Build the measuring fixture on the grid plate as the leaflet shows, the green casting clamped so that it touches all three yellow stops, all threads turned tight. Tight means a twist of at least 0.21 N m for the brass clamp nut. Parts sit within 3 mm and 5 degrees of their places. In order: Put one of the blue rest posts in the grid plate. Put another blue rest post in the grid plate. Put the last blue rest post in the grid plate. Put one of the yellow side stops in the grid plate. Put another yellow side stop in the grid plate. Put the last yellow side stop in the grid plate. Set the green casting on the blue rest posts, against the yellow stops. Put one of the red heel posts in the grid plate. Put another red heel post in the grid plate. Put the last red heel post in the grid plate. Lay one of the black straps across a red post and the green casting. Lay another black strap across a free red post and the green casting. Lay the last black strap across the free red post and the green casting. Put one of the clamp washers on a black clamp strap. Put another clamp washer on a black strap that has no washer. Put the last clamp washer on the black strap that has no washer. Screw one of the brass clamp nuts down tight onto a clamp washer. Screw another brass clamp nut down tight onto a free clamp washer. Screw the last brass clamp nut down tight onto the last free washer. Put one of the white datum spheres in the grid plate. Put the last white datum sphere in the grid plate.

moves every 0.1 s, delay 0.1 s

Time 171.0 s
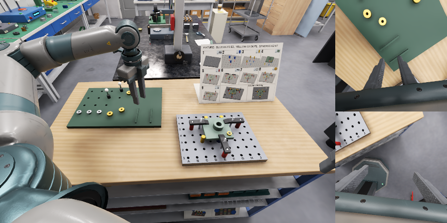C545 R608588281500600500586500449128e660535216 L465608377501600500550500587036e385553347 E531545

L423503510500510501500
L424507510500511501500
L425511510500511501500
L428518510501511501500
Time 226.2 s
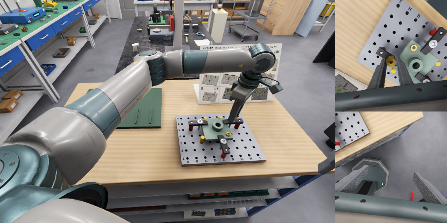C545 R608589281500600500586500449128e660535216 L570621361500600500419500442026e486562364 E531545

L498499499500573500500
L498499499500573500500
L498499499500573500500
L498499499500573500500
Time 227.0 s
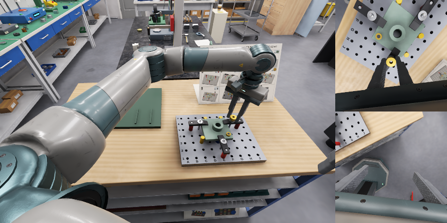C545 R608589281500600500586500449128e660535216 L570621361500600500444500583026e485559365 E531545

L498499500500573500500
L498499500500573500500
L498499500500573500500
L498499500500573500500
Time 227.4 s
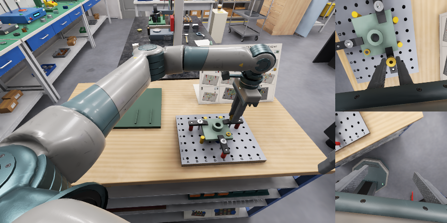C545 R608589281500600500586500449128e660535216 L570621361500600500521500598026e485558365 E531545

L498499500500573500500
L498499500500573500500
L498500500500573500500
L498500500500573500500
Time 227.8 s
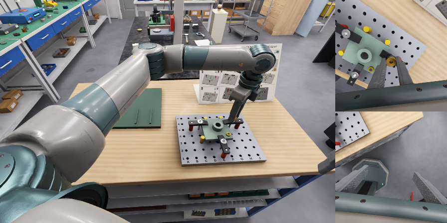C545 R608589281500600500586500449128e660535216 L571621361500600500585500553026e485557365 E531545

L498500500500572500500
L498500500500572501500
L498500500500573501500
L498500500500573500500
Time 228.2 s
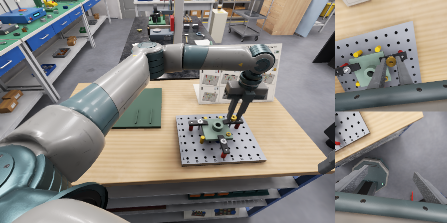C545 R608589281500600500586500449128e660536216 L570621361500600500597500477026e485556365 E531545

L498500500501573500500
L498500500501573500500
L498500500501569500500
L498500500501551500500
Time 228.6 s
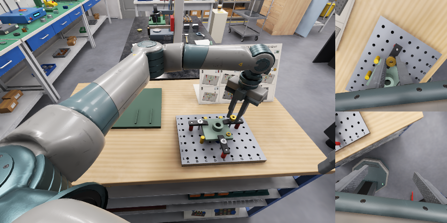C545 R608589281500600500586500449128e660535216 L570621361500600500551500414026e485556365 E531545

hold
hold
hold
hold
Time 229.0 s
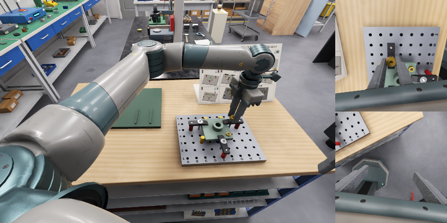C545 R608589281500600500586500449128e660535216 L570621361500600500519500402026e485555365 E531545

hold
L498499500500500500510
L498499500500500500509
hold
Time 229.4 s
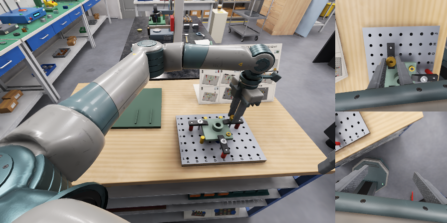C545 R608589281500600500586500449128e660535216 L570621361500600500518500402036e485556365 E531545

hold
L499499499501496500500
L499499499501478500500
L499499500500456500500
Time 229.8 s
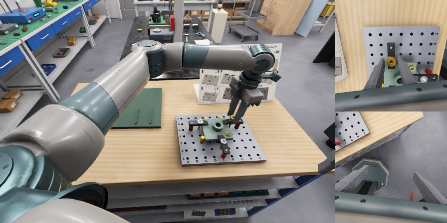C545 R608589281500600500586500449128e660535216 L570621361500600500524500403035e485555365 E531545

L499499500500440500500
L499499500500431500500
L499499499500429500500
L499499499500428500500
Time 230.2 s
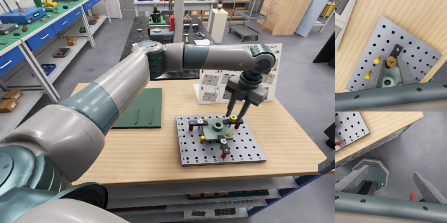C545 R608589281500600500586500449128e660535216 L570621361500600500581500441035e485556365 E531545

L499499499500427499500
L498499499500427499500
L498499499500427499500
L498499500500427500500
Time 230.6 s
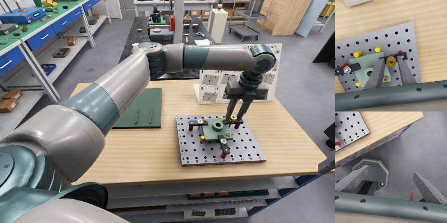C545 R608589281500600500586500449128e660535216 L570621361500600500599500517035e485557365 E531545

L499499500500427500500
L499500500500427500500
L499500499500427499500
L498499499500428499500
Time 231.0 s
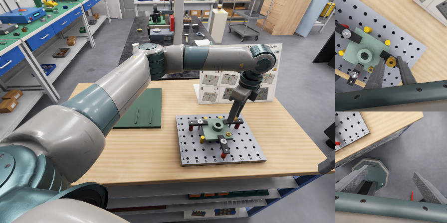C545 R608589281500600500586500449128e660535216 L570621361500600500556500583035e485558365 E531545

L498499499500428499500
L499499500500427500500
L499499500500427500500
L499499500500427500500
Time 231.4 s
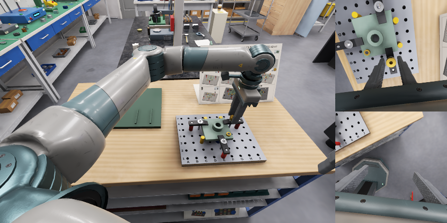C545 R608589281500600500586500449128e660535216 L570621361500600500480500598035e486559365 E531545

L498499499500427500500
L498499499500427500500
L498499499500427500500
L499499499500428500500
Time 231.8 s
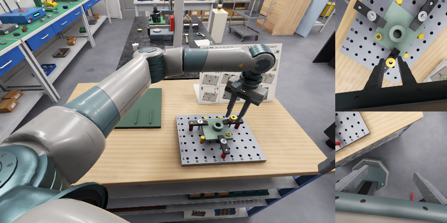C545 R608589281500600500586500449128e660535216 L570621361500600500416500554035e485561364 E531545

L499499500500428500500
L499499500501427500500
L499499500501427500500
L499499499500427500500
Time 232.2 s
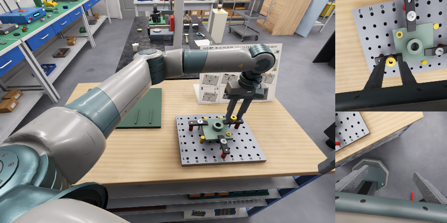C545 R608589281500600500586500449128e660535216 L570621361500600500403500477035e486562364 E531545

L498499499500427500500
L498499499500431500500
L498499500500450500500
L499499500500471500500
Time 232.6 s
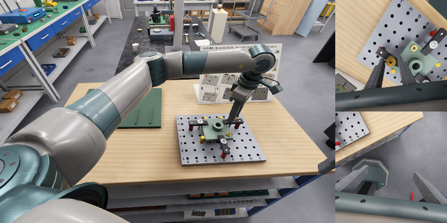C545 R608589281500600500586500449128e660535216 L570621361500600500444500417035e486564364 E531545

hold
hold
hold
hold
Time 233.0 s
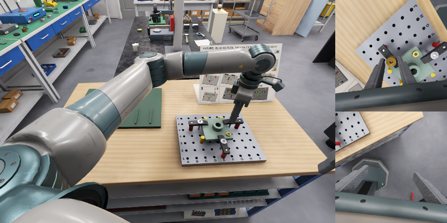C545 R608589281500600500586500449128e660535216 L570621361500600500453500412035e486565364 E531545

L498499499500500500464
hold
hold
hold
L499499500500504499500
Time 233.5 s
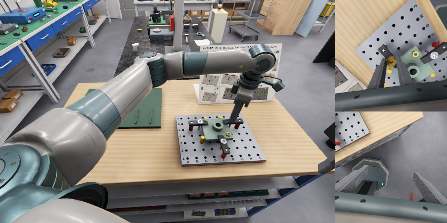C545 R608589281500600500586500449128e660535216 L570621361500600500453500412027e486564364 E531545

L499499500500522500500
L499499500500544500500
L499499500500560500500
L498499499500568499500
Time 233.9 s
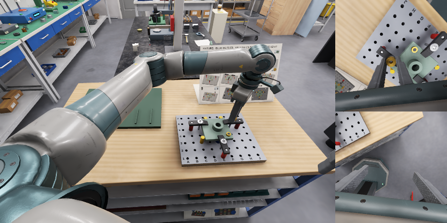C545 R608589281500600500586500449128e660535216 L570621361500600500424500435027e486564364 E531545

L498499499500571500500
L498499499500572500500
L498499499500573500500
L498499499500573500500
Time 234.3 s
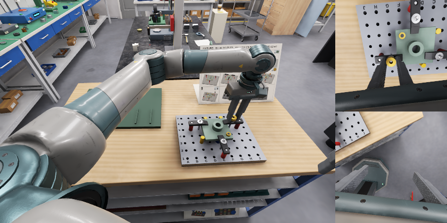C545 R608589281500600500586500449128e660535216 L570621361500600500400500507027e486562364 E531545

L498499499500573500500
L498499499500573500500
L498499499500573500500
L498499499500573500500
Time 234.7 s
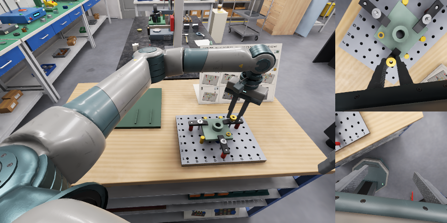C545 R608589281500600500586500449128e660535216 L570621361500600500436500577027e485560364 E531545

L498499499500573500500
L497499500500573500500
L497499500500573500500
L497499500500573500500
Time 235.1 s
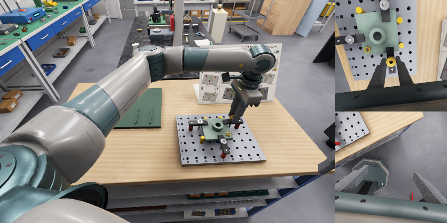C545 R608589281500600500586500449128e660535216 L570621361500600500511500599027e485559365 E531545

L497499500500572500500
L497499500500572500500
L497499500500572500500
L498499500500573500500
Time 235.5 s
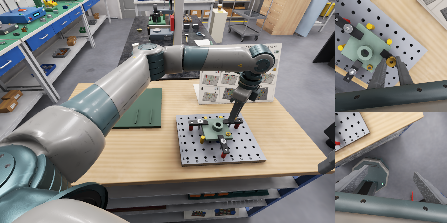C545 R608589281500600500586500449128e660535216 L570621360500600500579500562027e485558365 E531545

L498499500500573500500
L498499500500573500500
L498499501500573500500
L498499501500573500500
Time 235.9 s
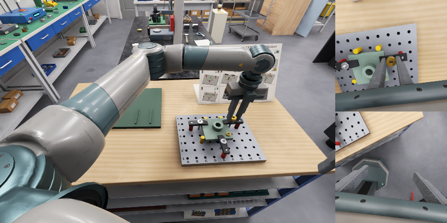C545 R608589281500600500586500449128e660535216 L570621360500600500599500486027e485557365 E531545

L498499501501573500500
L498499501501572500500
L498499500501572500500
L498499500500569500500
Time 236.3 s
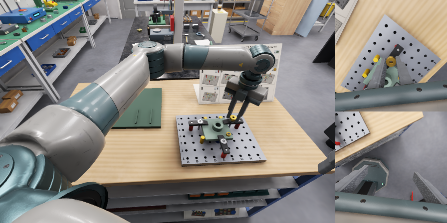C545 R608589281500600500586500449128e660535216 L570621360500600500559500420027e485556365 E531545

L498499500500551500500
hold
hold
hold
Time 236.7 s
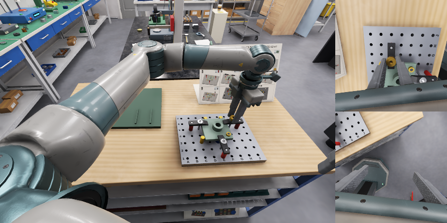C545 R608589281500600500586500449128e660535216 L570621361500600500520500402027e485556365 E531545

hold
hold
L499499500500501500510
L499499500500501500509
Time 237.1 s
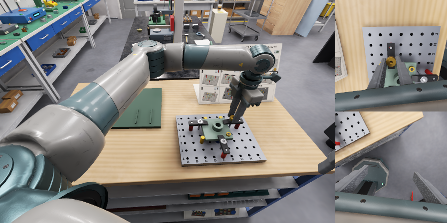C545 R608589281500600500586500449128e660535216 L570621361500600500519500402027e485556365 E531545

hold
hold
L499499499500496500500
L498499499501477500500
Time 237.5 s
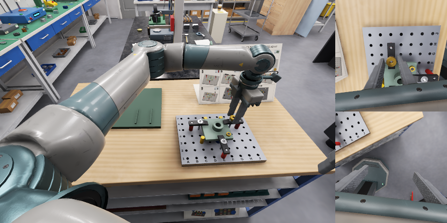C545 R608589281500600500586500449128e660535216 L570621361500600500519500402036e485556365 E531545

L498499499501456500500
L498499500500440499500
L499499500500432499500
L499499500500429499500
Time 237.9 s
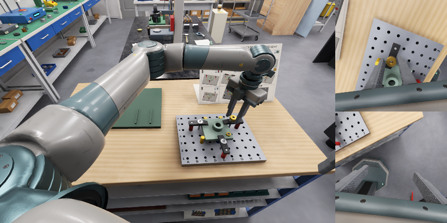C545 R608589281500600500586500449128e660535216 L570621361500600500568500426036e485556365 E531545

L499500499500428500500
L499500499500427500500
L499499499500427500500
L498499499500427499500
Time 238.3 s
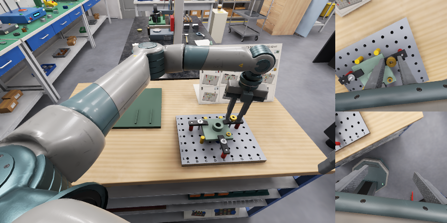C545 R608589281500600500586500449128e660535216 L570621361500600500600500497036e485557365 E531545

L498499499500427499500
L498499500500428499500
L498499500500428500500
L499499500500427500500
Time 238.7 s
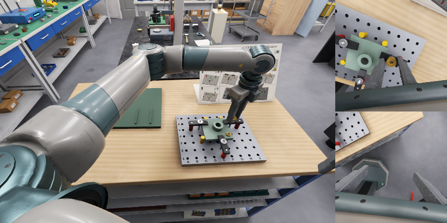C545 R608589281500600500586500449128e660535216 L570621361500600500572500569036e485558365 E531545

L499499499500427500500
L499499499500427499500
L499499499500428499500
L498499500500428499500
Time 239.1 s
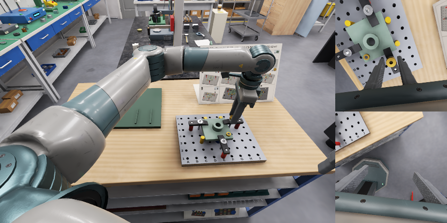C545 R608589281500600500586500449128e660535216 L570621361500600500500500600036e485559365 E531545

L498499500500427500500
L498499500500427500500
L499499499500427500500
L499499499500427500500
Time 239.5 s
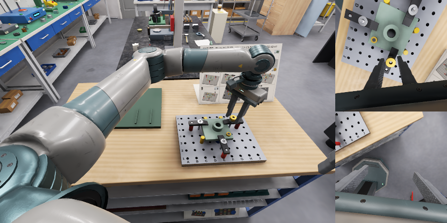C545 R608589281500600500586500449128e660535216 L570621361500600500428500570036e485561365 E531545

L499499499500428500500
L499499500500428500500e502502499
L499499500500428500500
L498499500500427500500
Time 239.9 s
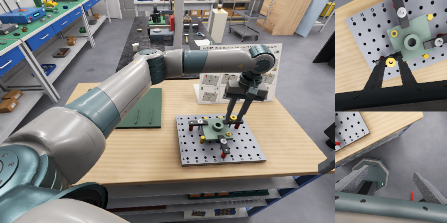C545 R608589281500600500586500449128e660535216 L570621361500600500400500498036e486562364 E531545

L498499499500427500500
L498499499500427500500
L499499499500431500500
L499499500500450500500
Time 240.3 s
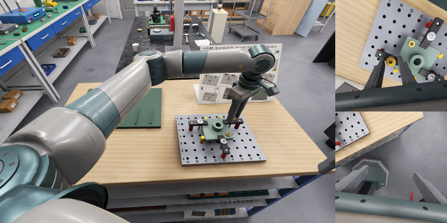C545 R608589281500600500586500449128e660535216 L570621361500600500432500427036e486563364 E531545

L499500500500471500500
hold
hold
hold
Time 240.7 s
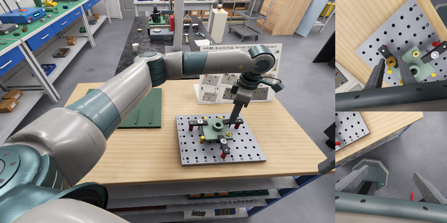C545 R608589281500600500586500449128e660535216 L570621361500600500452500412036e486564364 E531545

hold
L498498499500500500464
hold
hold
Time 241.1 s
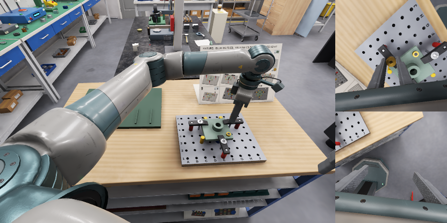C545 R608589281500600500586500449128e660535216 L570621361500600500452500412026e486564364 E531545

hold
L499498500500504500500
L499499500500522500500
L499499500500544500500
L499499499500560500500
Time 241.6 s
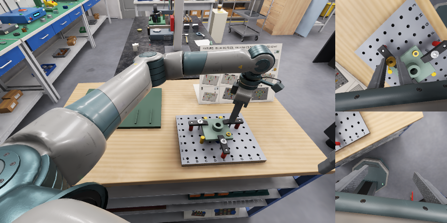C545 R608589281500600500586500449128e660535216 L570621361500600500442500418026e486564364 E531545

L499499499500568500500
L498499499500571500500
L498499499500572500500
L498499499500573500500
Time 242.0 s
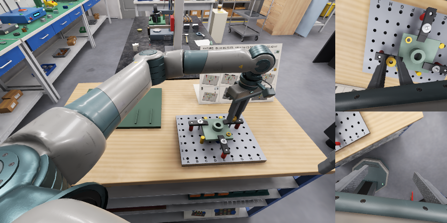C545 R608589281500600500586500449128e660535216 L570621361500600500402500478026e486562364 E531545

L498499499500573500500
L498499499500573500500
L498499499500573500500
L498499499500573500500
